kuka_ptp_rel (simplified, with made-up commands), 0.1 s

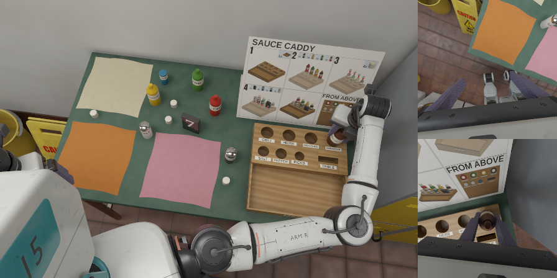R joints 103 106 -93 69 -99 88 -167, 237 -775 912, 11 -13 -99, -77 -64 0, 41. L joints 113 36 -87 115 -66 96 -98, 355 113 1032, 0 0 -100, 0 -100 0, 128. Torso joints 321. Base. Camera 13 -212 1838, 36 -15 -92, -36 -93 1

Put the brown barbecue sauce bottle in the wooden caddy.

R: PTP_REL {A1 -0.09, A2 -0.01, A3 -0.27, A4 -0.08, A5 0.15, A6 -0.33, A7 -0.01}
R: GRIP(38.4)
